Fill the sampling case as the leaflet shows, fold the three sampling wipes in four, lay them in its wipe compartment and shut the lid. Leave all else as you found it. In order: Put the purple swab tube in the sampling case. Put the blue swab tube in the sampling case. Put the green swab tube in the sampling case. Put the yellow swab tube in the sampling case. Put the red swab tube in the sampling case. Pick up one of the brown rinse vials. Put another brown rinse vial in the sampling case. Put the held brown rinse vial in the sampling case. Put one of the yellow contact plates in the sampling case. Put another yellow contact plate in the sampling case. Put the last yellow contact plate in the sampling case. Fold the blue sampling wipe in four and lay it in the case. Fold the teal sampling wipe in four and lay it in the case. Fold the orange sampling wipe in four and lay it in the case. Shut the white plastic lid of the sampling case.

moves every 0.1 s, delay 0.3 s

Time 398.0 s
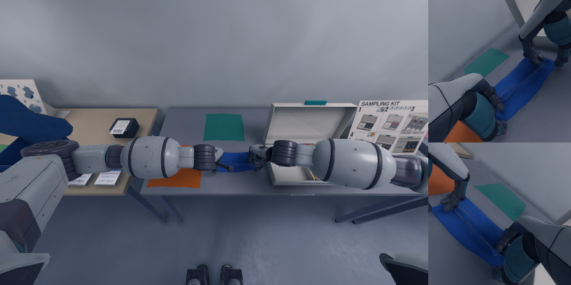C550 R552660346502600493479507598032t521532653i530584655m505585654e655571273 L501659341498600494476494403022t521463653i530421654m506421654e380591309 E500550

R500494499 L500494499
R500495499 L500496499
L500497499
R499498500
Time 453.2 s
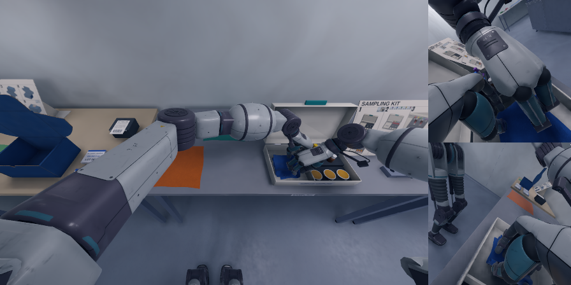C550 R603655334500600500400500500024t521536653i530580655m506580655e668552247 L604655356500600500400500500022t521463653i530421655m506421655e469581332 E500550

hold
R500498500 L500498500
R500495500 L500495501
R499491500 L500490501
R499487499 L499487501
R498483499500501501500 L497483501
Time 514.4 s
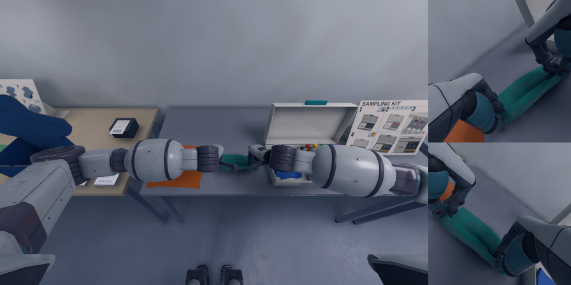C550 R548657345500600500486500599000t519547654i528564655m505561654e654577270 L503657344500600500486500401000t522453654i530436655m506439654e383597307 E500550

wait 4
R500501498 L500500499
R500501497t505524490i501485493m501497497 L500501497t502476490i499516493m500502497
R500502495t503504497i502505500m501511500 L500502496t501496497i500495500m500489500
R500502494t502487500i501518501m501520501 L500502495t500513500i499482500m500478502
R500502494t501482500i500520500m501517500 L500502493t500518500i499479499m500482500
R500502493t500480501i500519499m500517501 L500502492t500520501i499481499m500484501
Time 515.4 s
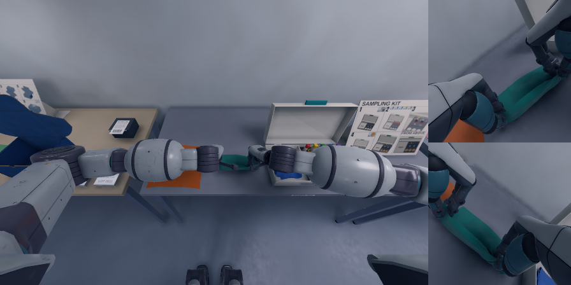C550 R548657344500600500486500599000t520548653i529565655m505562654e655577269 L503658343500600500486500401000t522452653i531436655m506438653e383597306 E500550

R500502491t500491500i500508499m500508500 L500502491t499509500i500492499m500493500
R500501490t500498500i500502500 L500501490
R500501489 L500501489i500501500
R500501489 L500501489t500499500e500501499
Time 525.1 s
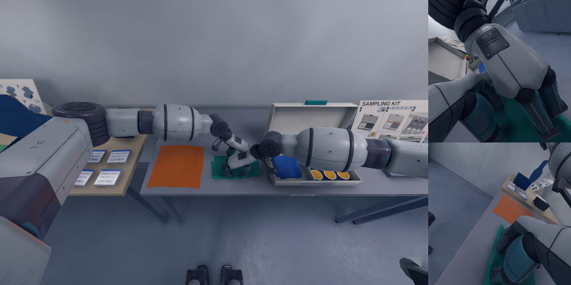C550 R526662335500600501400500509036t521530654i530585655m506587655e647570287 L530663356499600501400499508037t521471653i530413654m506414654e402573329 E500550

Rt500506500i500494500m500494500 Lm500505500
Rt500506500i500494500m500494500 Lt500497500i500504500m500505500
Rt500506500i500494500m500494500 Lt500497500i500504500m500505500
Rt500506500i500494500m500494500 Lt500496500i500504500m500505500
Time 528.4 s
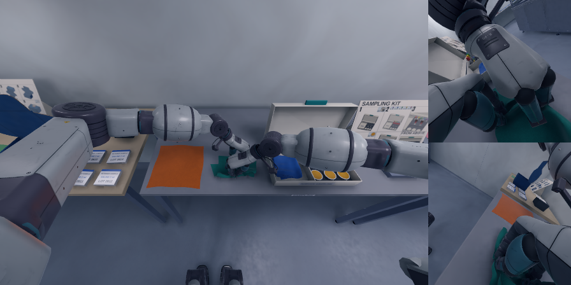C550 R526662335499600500400499509000t518549653i526566654m505565654e647570287 L530662356499600501400499508000t522451654i532436655m506441654e402573328 E500550

R500502499t507527489i503482492m502492496 Lt503469487i496519491m501507495
Rt505514494i503492496m501500498 L500502499t501483493i497508496m500498498
R500503499t504497499i503506499m501510500 Lt499502498i497493499m500486501
Rt502488500i500513500m500514500 Lt498513499i495490499m500486500
Rt502486501i500514501m500514502 L500502500t500515500i498486500m500482501
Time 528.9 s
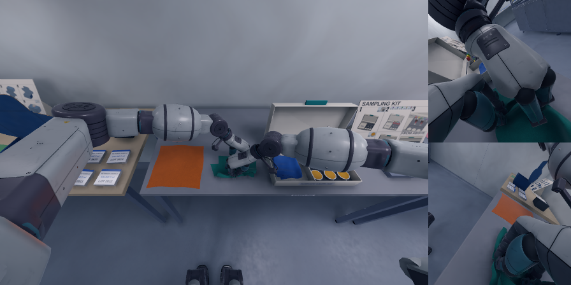C550 R526662335499600501400499509000t519549653i529566654m505565654e647570287 L530662356500600501400500508000t524450654i535436655m506440654e402573328 E500550

R501501500t501486501i500513501m500508501 Lt500513501i499485500m500489500
Rt501489501i500509501m500502501 Lt500508501i499488500m500494501
Ri500506501 Lt500505500i499491500
Rt500496501i500506500 Li499496500m500501500
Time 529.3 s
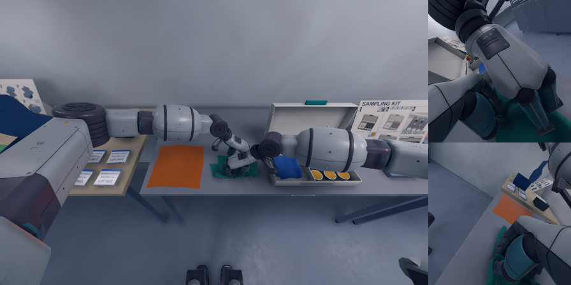C550 R526662335499600501400499509021t521538653i530579654m506580654e647570287 L530663356500600501400500508020t522463653i530423654m506421654e402573328 E500550

R500501500t500507499i500498499m500499499 L500500500t500497500
R500500500t501516497i500491498m500497498 Lt501488499i501505500m500502499
R500499501t502524494i500485497m501494498 L500498501t502478495i501511498m500505498
R500497501t502524492i500484496m501493497 L500497500t503472491i500517496m500508497
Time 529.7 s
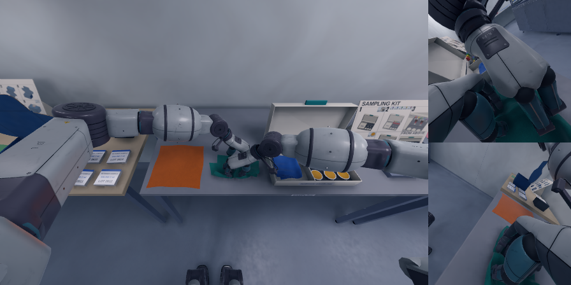C550 R526662335499600500400499509028t522533653i530584654m506579655e647570287 L530663356500600501400499508027t521466653i529415654m506421654e402573328 E500550

R500497500t501514495i500491497m500495498 L500497500t499508502i500501501m500498501
R500498499t500503500i500497500m500498500
Rt500497501i500499500m500501501 L500500500t498522505i501494503
Rt499495503i500501501m500502502 L500500500t499509502i500498501
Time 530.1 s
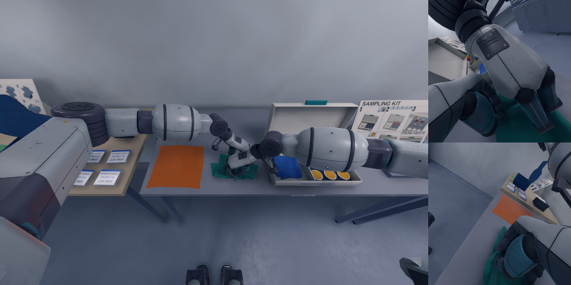C550 R526661335499600500400499509000t523554648i530573652m506573652e647569287 L530662356500600501400500508000t523445649i529426652m506426652e402573328 E500550

R500500500t499494503 Lt500502500
Rt499494502i500502501
Rm500500501
Rt500497501
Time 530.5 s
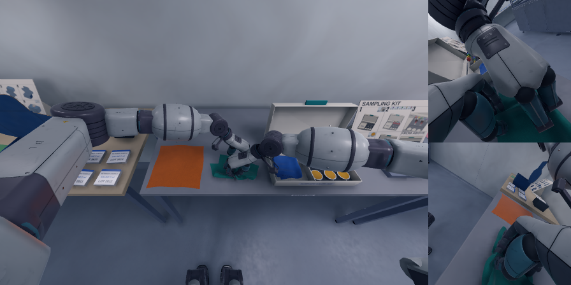C550 R526661334499600500400499509004t522549651i530573653m506574653e647569287 L530661356500600501400500508024t521465654i530420655m506421655e402573328 E500550

Rt500498501i500501500
Rt500498501i500502501
R500499500t500498501 L500499500
R500496500 L500497500
R500492500500499499500 L500493500
R500486500t500497500i500499500m500501500 L500488500499501500500
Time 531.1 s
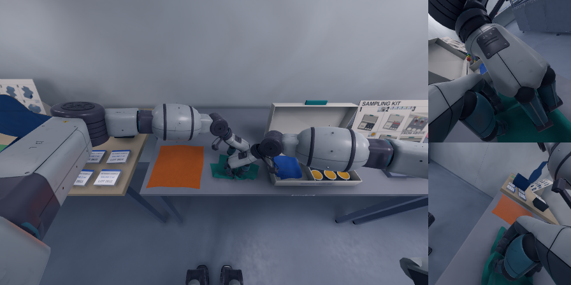C550 R526661334499600500400499509011t522544653i530576654m506574654e647569287 L530661356500600501400500508023t521464653i530421655m506421655e402573328 E500550

R502480500499501500500t500496500i500501500m500503500 L499483500499500500500t500502500i500498500m500498500
R507478500499506500500t500493500i500505500m500507500 L497479501499497500500t500505500i500495500m500494500
R512481500500510500500t500491500i500508500m500509500 L493479502499494500500t500509500i500491500m500491500e489484499
R517488501500514500500t500489500i500510500m500511500 L488486503500489500500t500508500i500492500m500492500e484484497
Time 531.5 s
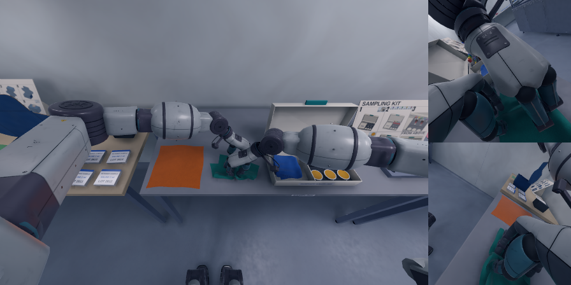C550 R526656335500600501400500508013t521542653i530576655m506575654e648567286 L530657356500600500400500509023t521464653i530421655m506420655e401570329 E500550

R519495502500517500500t500490500i500509500m500509500 L485493502500485500500e481488494
R520498501500518500500 L482497502500483500500e479493492
R520497502500518500500t500497500 L482496503500483499500e480495491
R521498502500518500500 L482498502500483500500
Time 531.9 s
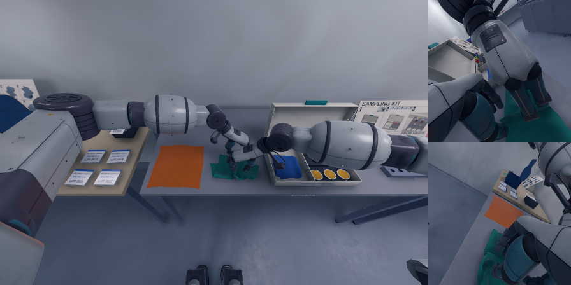C550 R532649335500600500403500526034t521531653i530585655m506585654e654563278 L526650357500600500400500496040t521472653i530412655m506412655e395565328 E500550

R519498503500518500500 L483498502500483500500
R515499505501518499500 L486498502500483500500
R512502505500518499500e504500491 L487501501500483501500
R509502506500518500500 L490502500500484501500
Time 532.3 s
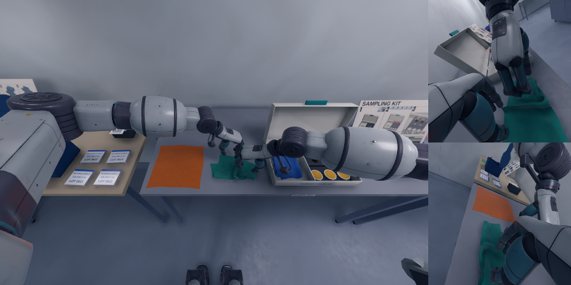C550 R541648336500600500414500551042t521527653i530589655m506589654e659562268 L519648358500600500405500470042t521473653i530411655m506411655e386564323 E500550

R507502508501518500500 L492502500500484500500
R506503508501518499500 L495503499501483500500
R504503508501518499500 L496503498501483500500e499514495
R503503509501518500500 L497503498500483500500
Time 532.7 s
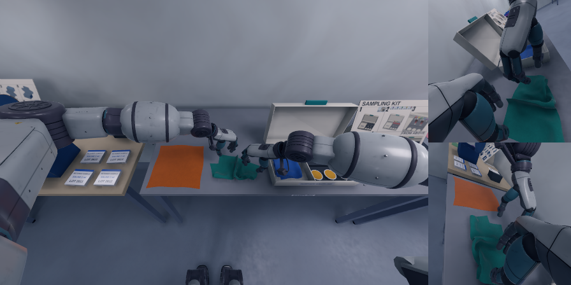C550 R546648338500600499431500573042t521527653i530589655m506589654e660563265 L513649358500600499415499447042t521473653i530411655m506411655e382569319 E500550

R502504509500518500500 L498504498500483501500
R502504509500517499500 L499504498501483501500
R501504510501517499500 L499504497501484500500
R502504509501518499500e492511510 L499504497501484500500
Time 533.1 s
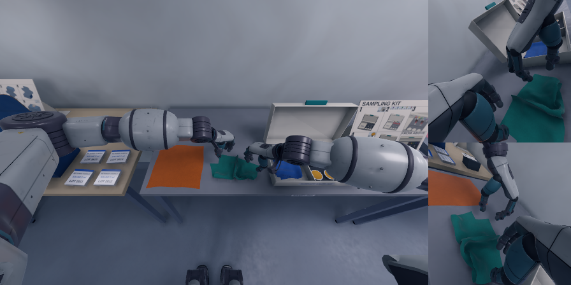C550 R548649342500600500454500589042t521527653i530589655m506589654e659568266 L512650358500600499432499427042t521473653i530411655m506411655e381575317 E500550

R501504508501517499500e491510512 L500505497500485501500
R501504508500515499500 L501504497500487501500
R501504506500512500500 L500504498500490501500
R501502505500508500500 L500502499500493501500
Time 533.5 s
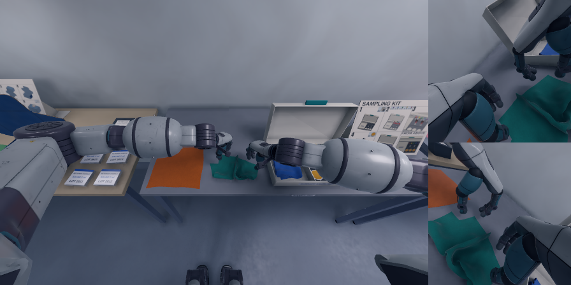C550 R549651346500600500479500598042t521527653i530589655m506589654e656572270 L511651357501600500452500412042t521473653i530411655m506411655e384582316 E500550

R500501502500505499500 L500501499501496501500
hold
L500501500500500500500
R500500500
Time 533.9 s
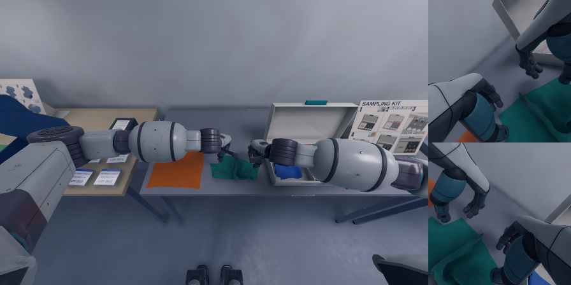C550 R550652349500600500495500600042t521527653i530589655m506589654e654575272 L511653356500600499465499406042t521473653i530411655m506411655e387585316 E500550

L500500500
Rt500497500i500503500m500503500
R499500499t500494500i500506500m500506500
R498501498t500491500i500509500m500509500
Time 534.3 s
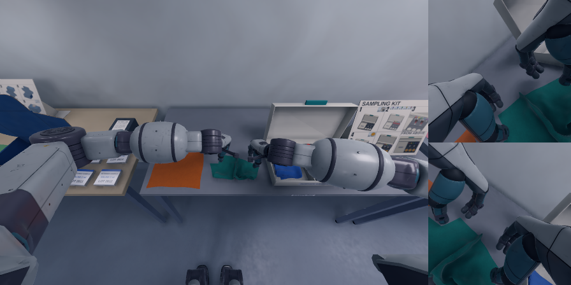C550 R550652349500600500496500600042t521527653i530589655m506589654e653575273 L511653356500600500465500406042t521473653i530411655m506411655e387586316 E500550

R497501497t500489500i500510500m500511500 L499500500500501500500
R497501495500501500500t500490500i500509500m500510500 L499500501
R496501494i500506500m500506500 L499499501500501500500e499495501
R495502493500501500500 L500499500500502500500
R494502493500501500500 L500499501
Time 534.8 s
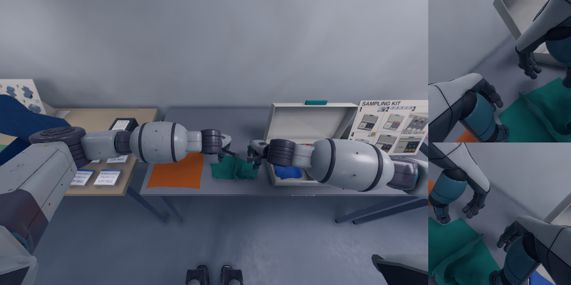C550 R549652348500600500496500600063t521517653i530600655m506600654e653576273 L511653356500600500465500406042t521473653i530411655m506411655e386585316 E500550

R494503492500501500500 L499501500500502500500
R494502493500501500500 L498500501500502500500
R494502493500501500500 L498499501500502500500
R494502493 L499499501500502500500
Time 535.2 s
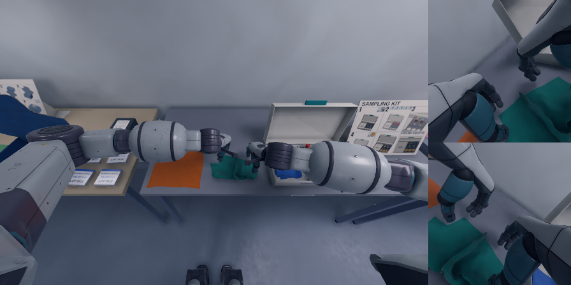C550 R546653345500600500498500600072t521512653i530604655m506604654e652578274 L511653357500600500463500407042t521473653i530411655m506411655e386584316 E500550

R495504494500501500500 L499500501500502500500
R497507496 L499500501500502500500
R498509497 L499499501500502499500
R499509498 L499499500500502499500
